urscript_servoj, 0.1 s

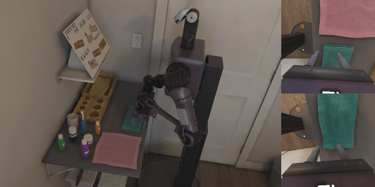R joints -23 25 -37 130 13 -94 119, 264 -103 54, 8 0 -100, 100 3 8, 57. L joints -28 17 -26 130 -19 -94 -39, 261 99 53, 8 0 -100, 100 4 8, 59. Torso joints 836. Base. Camera 73 1323 1160, 13 -81 -57, -98 -20 7
servoj([-0.3998, 0.4287, -0.6491, 2.2756, 0.2309, -1.6438, 2.0730]) # right
rq_move(122) # right
servoj([-0.4871, 0.2887, -0.4596, 2.2705, -0.3233, -1.6448, -0.6759]) # left
rq_move(118) # left
set_torso([0.836])
set_base([0.000, 0.000, 0.0000])

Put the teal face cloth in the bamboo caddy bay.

servoj([-0.3606, 0.3604, -0.6018, 2.2326, 0.2222, -1.6848, 2.0017]) # right
rq_move(121) # right
servoj([-0.4540, 0.2086, -0.4084, 2.2344, -0.3247, -1.6800, -0.7572]) # left
set_base([0.000, 0.000, 0.0001])
